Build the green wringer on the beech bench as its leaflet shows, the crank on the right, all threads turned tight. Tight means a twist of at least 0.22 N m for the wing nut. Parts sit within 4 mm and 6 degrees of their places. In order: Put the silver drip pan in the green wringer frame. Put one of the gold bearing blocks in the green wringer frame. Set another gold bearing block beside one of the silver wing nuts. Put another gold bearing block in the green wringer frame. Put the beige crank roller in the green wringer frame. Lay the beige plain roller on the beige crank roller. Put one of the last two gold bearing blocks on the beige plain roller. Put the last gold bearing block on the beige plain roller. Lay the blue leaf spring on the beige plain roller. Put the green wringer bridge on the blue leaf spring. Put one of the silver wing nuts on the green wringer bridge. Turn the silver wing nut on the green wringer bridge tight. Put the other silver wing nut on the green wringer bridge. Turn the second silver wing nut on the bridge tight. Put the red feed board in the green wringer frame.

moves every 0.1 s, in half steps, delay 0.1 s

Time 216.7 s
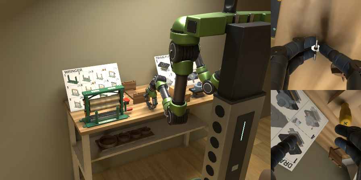C524 R587638716481593532482529406060t500461645i512538646m488538647e628659638 L526705646503600497429504570005t500514644i512492646m488492646e557670554

L502498496
L502490496
L499474496
L494454495502498499500
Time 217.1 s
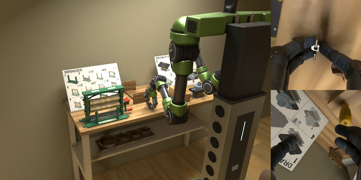C524 R587638716481593532482529406060t500461645i512538646m488538647e628659638 L526704646503600497429504570005t500514644i512492646m488492646e557670554

L479434488503494500500
L460418477506486505500
L440406466508478509500
L427400458511472512500
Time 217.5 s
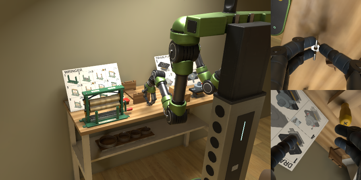C524 R587638716481593532482529406060t500461645i512538646m488538647e628659638 L520691643501600500424501565005t500513644i512492646m488492646e556670555

L419398454512468514500
L416398453514466512500
L415398452514464512500
L415398452515462511500
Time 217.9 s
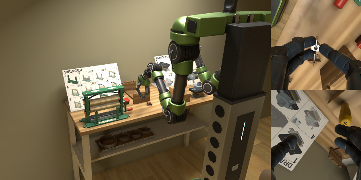C524 R587638716481593532482529406060t500461645i512538646m488538647e628659638 L506674635494599508414491549005t500513644i512492646m488492646e555669558

L415398452514460510500
L415398452515460507500
L415398452512460504500
L414400453510460500500
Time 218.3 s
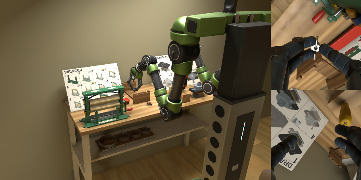C524 R587638716481593532482529406060t500461645i512538646m488538647e628659638 L492657628487598514405484527005t500513644i512492646m488492646e548668565

L410406451508458497500
L402416446505458494500
L394432442503458491500
L386450438502460489500
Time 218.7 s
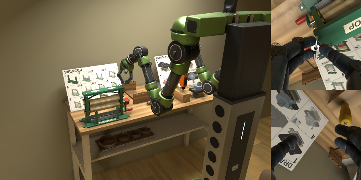C524 R587638716481593532482529406060t500461645i512538646m488538647e628659638 L475643619487598515401486503005t500513644i512492646m488492646e533663576

L381470437498460487500
L377490435497460485500
L377504435494460485500
L377514435493462486500
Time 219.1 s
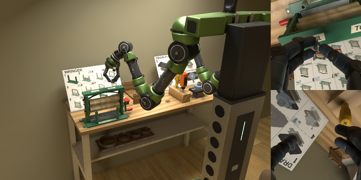C524 R587638716481593532482529406060t500461645i512538646m488538647e628659638 L455640608493599512402495480005t500513644i512492646m488492646e517656578

L379518435490464485500
L381518437490466485500
L388518441491470487500
L402516446490474490500
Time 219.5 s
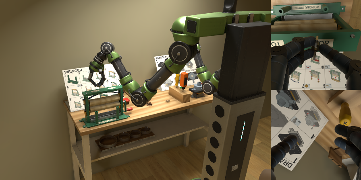C524 R587638716481593532482529406060t500461645i512538646m488538647e628659638 L435643598501600506408503461005t500513644i512492646m488492646e505649576

L423516459493482493500
L446518472495488496500
L469518483
L485518489
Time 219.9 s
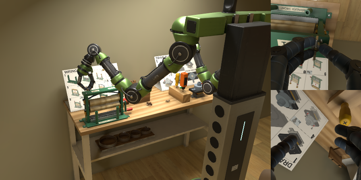C524 R587638716481593532482529406060t500461645i512538646m488538647e628659638 L423647592505600502412506453005t500513644i512492646m488492646e498645574

L494512495
hold
hold
hold
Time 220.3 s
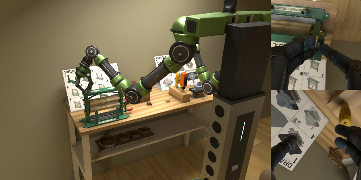C524 R587638716481593532482529406060t500461645i512538646m488538647e628659638 L422648591504600502412505453005t500513644i512492646m488492646e499645574

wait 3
L504498499
hold
L506496501
L504496499
Lt500492498i500507498m500508497
hold
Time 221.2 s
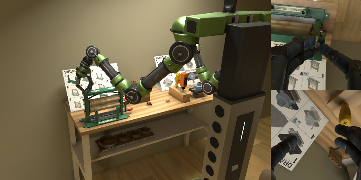C524 R587638716481593532482529406060t500461645i512538646m488538647e628659638 L423648591504600502412505453005t500513644i512492646m488492646e499645574

hold
L504498499500498500500
L506498501500496500500
L507498503501494502500
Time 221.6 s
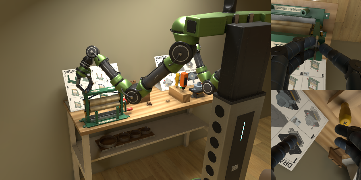C524 R587638716481593532482529406060t500461645i512538646m488538647e628659638 L423648591504600502412505452005t500514645i512492647m488492647e499645574

L506500501
L504502499
L503504500
L503506500
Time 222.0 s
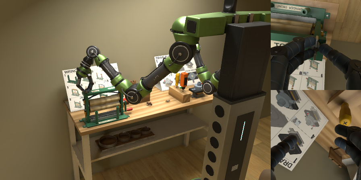C524 R587638716481593532482529406060t500461645i512538646m488538647e628659638 L423649592504600503413505450005t500514645i512492647m488492647e499646574

L503506500
L503506498
hold
L504500499
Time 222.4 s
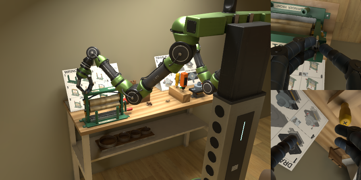C524 R587638716481593532482529406060t500461645i512538646m488538647e628659638 L423650592504600503413505450005t500514645i512493647m488492647e500646573

L504498499
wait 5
Lt500492497i500505498m500507497
Lt500496499i500502499m500503499
Lt500501500i500499500m500499500
Lt500502500i500498500m500498500
Lt500503500i500497500m500497500
Lt500503500i500496500m500496500
Lt500509500i500488500m500488500
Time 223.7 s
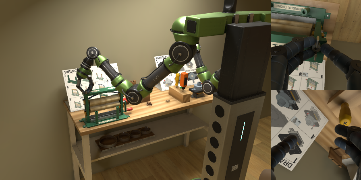C524 R587638716481593532482529406060t500461645i512538646m488538647e628659638 L423650592504600503413505450010t500517646i512490647m488490647e500646574

Lt500509500i500487500m500488500
Lt500505500
Lt500501500
Li500498500
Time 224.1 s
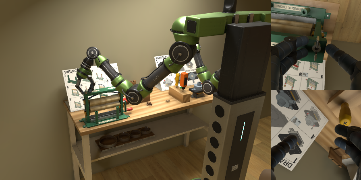C524 R587638716481593532482529406060t500461645i512538646m488538647e628659638 L423650592504600503413505450030t500525646i512478647m488478647e500646574

L503494505
L506492513
L510492525
L512494535
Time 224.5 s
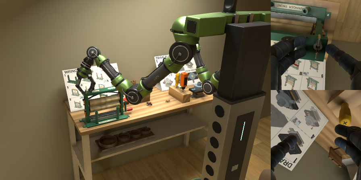C524 R587638716481593532482529406060t500461645i512538646m488538647e628659638 L424650594504600503413505450030t500524646i512477647m488477647e500646575

L522496536
L532498529
L541498513
L545498498t500497499
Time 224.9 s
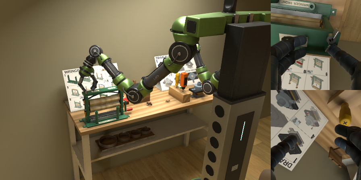C524 R587638716481593532482529406060t500461645i512538646m488538647e628659638 L427649598503600503413504450034t500528646i512477647m488477647e502647577

L540498480t500495499
L530500462t500495499
L512498450t500495499
L493498451
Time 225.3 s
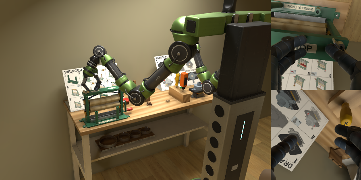C524 R587638716481593532481529406060t500461645i512538646m488538647e628659638 L432649595503600503413504451026t500521645i512477647m488477647e505649575

L475500464
L462502480t500504501
L460502501t500505501
L463502521t500507502
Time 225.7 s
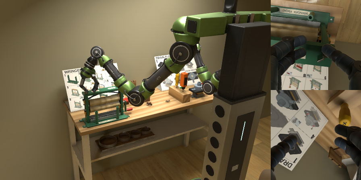C524 R587638716481593532482529406060t500461645i512538646m488538647e628659638 L427649591504600503413505450025t500519644i512477647m488477647e502648573

L478500535t500507502
L496500544t500507502
L517498539
L535498529
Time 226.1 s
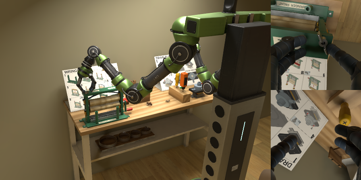C524 R587638716481593532482529406060t500461645i512538646m488538647e628659638 L425650597504600503413505450034t500528647i512477647m488477647e500646576

L544498511t500498499
L544498494t500496499
L536498475t500493499
L527498459t500493499
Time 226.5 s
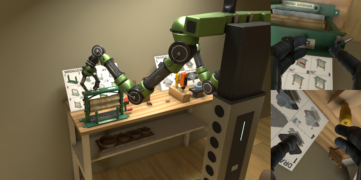C524 R587638716481593532481529406060t500461645i512538646m488538647e628659638 L430649599503600503413504452035t500529646i512477647m488477647e504648577

L509498447t500492499
L491498448t500496499
L470500465
L459502487t500503501
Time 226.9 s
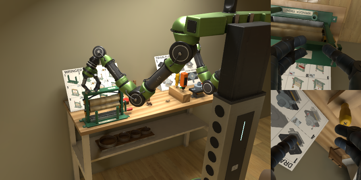C524 R588638715481593532482529406060t500461645i512538646m488538647e628659638 L430649591503600503413504451024t500518644i512477647m488477647e504649573

L460502509t500505501
L467502526t500507502
L483500536t500508502
L501500543t500507502
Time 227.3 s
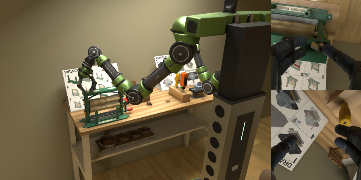C524 R587638716481593532482529406060t500461645i512538646m488538647e628659638 L424649593504600503414505450030t500524646i512477647m488477647e500646575

L521498537t500504501
L537498525t500501500
L543498506t500498499
L544498489t500495499
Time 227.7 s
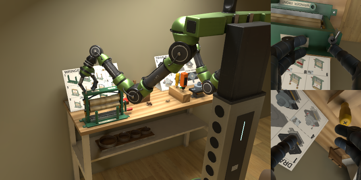C524 R587638716481593532482529406060t500461645i512538646m488538647e628659638 L428649599503600503413504450037t500531647i512477647m488477647e502647577

L537498472t500493499
L524500457499498498500t500493499
L507500447t500492498
L487498450t500496499
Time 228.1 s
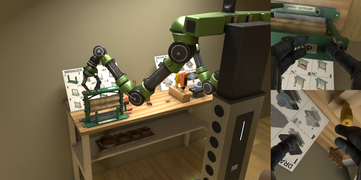C524 R587638716481593532481529406060t500461645i512538646m488538647e628659638 L432649595503600503413504451027t500521645i512477647m488477647e505650575

L468500468
L459502490t500503501
L460502513t500505502
L469502529t500507502
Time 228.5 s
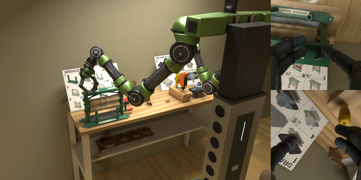C524 R587638716481593532482529406060t500461645i512538646m488538647e628659638 L426649591504600502414505450024t500518644i512477647m488477647e501647573

L487500538t500508502
L505500543t500507501
L524498534t500503501
L540498523
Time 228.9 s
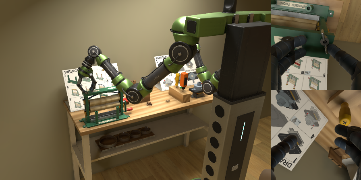C524 R587638716481593532482529406060t500461645i512538646m488538647e628659638 L425650597504600502414504450035t500529646i512477647m488477647e501646577

L546498502t500498500
L543498485t500495499
L533500467t500493499
L520500452t500493498
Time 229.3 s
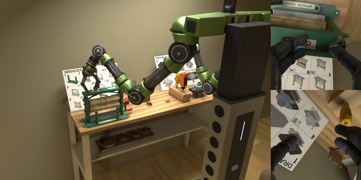C524 R587639717481593532481529406060t500461645i512538646m488538647e628659638 L431649599503600503413504451034t500528646i512477647m488477647e504649576

L502500447t500494499
L481500455
L464500476
L456502496t500504501
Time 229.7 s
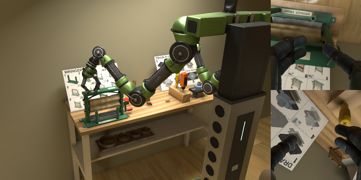C524 R587638715481593532482529406060t500461645i512538646m488538647e628659638 L430649591503600503413504450024t500518644i512477647m488477647e503649573

L463502516t500505501
L473500531t500507501
L486498532t500507501
Lt500505501
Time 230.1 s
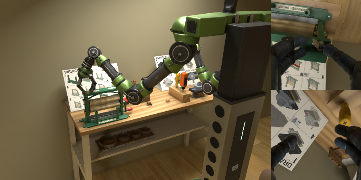C524 R587638716481593532482529406060t500461645i512538646m488538647e628659638 L424650594504600502414505450031t500525645i512477647m488477647e500646575

hold
hold
Lt500499500
Lt500498500
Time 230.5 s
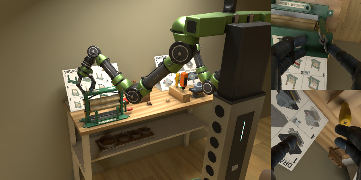C524 R587638716481593532482529406060t500461645i512538646m488538647e628659638 L424650595504600502414504450034t500528646i512477647m488477647e500646576

L505498504t500497500
L515498514t500496500
L526496521
L535496519t500495499
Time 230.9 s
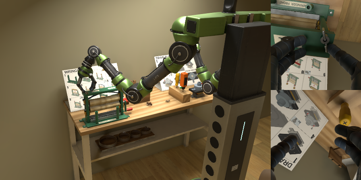C524 R587638716481593532482529406060t500461645i512538646m488538647e628659638 L425650597503600503413504450033t500527646i512477647m488477647e501646576

L531498510
L510498508t500494498
L495498506t500492498
L496498505t500490498
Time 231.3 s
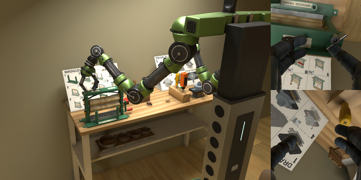C524 R587638716481593532482529406060t500461645i512538646m488538647e628659638 L427650599503600503413504450033t500527646i512477647m488477647e502647577

L506496501
L519496496t500494499
L527496493
L529496489
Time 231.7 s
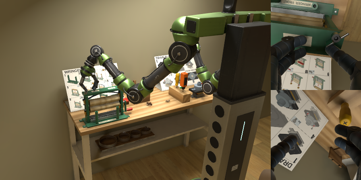C524 R587638716481593532482529406060t500461645i512538646m488538647e628659638 L428650599503600503413504450030t500525646i512477647m488477647e503647577

Lt500494498
L506498498
L495498506
L496498505t500492498
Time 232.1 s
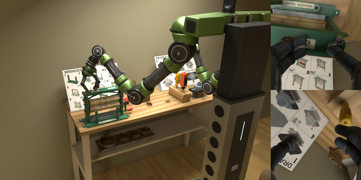C524 R587638716481593532482529406060t500461645i512538646m488538647e628659638 L429650599503600503413504451030t500524645i512477647m488477647e503647577

L504498499t500494498
L516498489
L523498481t500498499
L524498476t500498500
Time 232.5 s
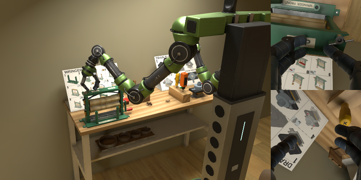C524 R587638716481593532482529406060t500461645i512538646m488538647e628659638 L429650599503600503413504451027t500522644i512477647m488477647e503648577

L523498474t500498500
Lt500498500
hold
Lt500498500
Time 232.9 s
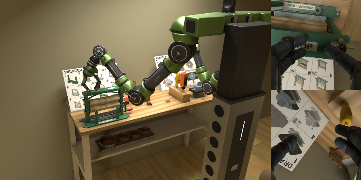C524 R587639716481593532481529406060t500461645i512538646m488538647e628659638 L431649598503600503413504452029t500523645i512477647m488477647e504649576

hold
hold
L507500495500498500500
R503496493t500504500i500496500m500496500 L505498507
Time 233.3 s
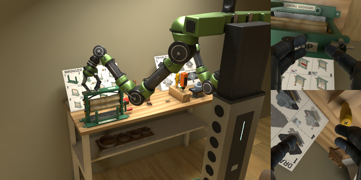C524 R587638716481593532482529406060t500461645i512538646m488538647e628659638 L431649598503600503412504452029t500523646i512477647m488477647e504649576

R492496479499498498500t500512500i500488500m500488500 L503490508500500500500t500498499
R478496462496494498500i500488500m500488500 L503480505
R459498441492490496500t500512500i500488500m500488500 L505466507t500498499
R445498424489486495500t500503500i500498500m500497500 L509456513498498501500t500499500
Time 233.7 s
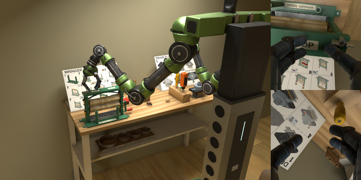C524 R583638710481594530485527405037t500472645i512526646m488527647e626659637 L431647599503600503412504452028t500522645i512477647m488477647e503648577

R435500409488482494500t500512497i500491498m500490498 L522464538501498504500t500501500
R428500399485480493500t500502500i500499500m500499500 L537480564506500508500t500502501
R427504395484476491500t500510497i500491498m500491498 L550500587510500515500
R427514395483476490500t500499502i500499501m500500501 L559512598513502518500
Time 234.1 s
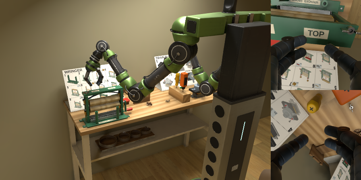C524 R572638694482596521496521402025t500479644i512521646m488521646e620658633 L436643608499600505412501452029t500523645i512477647m488477647e505647582

R433538403484474487500t500506499i500495499m500494499 L563520605515502521500
R441564415484474487500t500496502i500502501m500502501 L564520606516502523500
R457592438484474487500t500497501 L564522606518502522500
R473612461484476487500 L563522605518502522500
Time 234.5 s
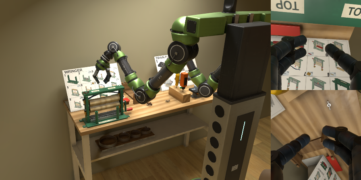C524 R561647680488599510512512401023t500480645i512520646m488519646e618659626 L445647626486598514412494453030t500524646i512477647m488477647e516652586

R486626480485476486500 L557520597515502519500
R494630492486476488500 L551518584511500516500
R500628497489478488500 L540514567508500511500
R502624499490480490500 L530510550506500508500
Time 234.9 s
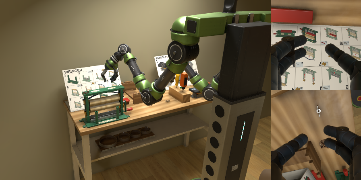C524 R559669677496600501526502403025t500478645i512521646m488521647e626663622 L453650642476595521413489453030t500524646i512477647m488477647e525655589

R502610499492484491500 L518504529
R502594499493488493500
R502572499497492495500
R503552498
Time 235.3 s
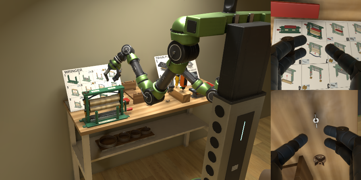C524 R559686677501600496534496406025t500478645i512521646m488521647e630665619 L455651645475594522413488452030t500524646i512477647m488477647e527655590

R503534498 L503498498
R502522499
R502512499
hold
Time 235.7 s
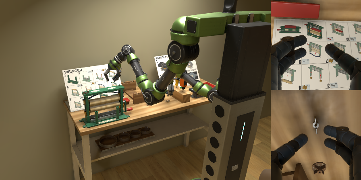C524 R559691677502600496534496406025t500478645i512521646m488521647e632666618 L455651645475594522413488452030t500524646i512477647m488477647e527655590

hold
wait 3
R502510499498498501500
R502524499
R502542499
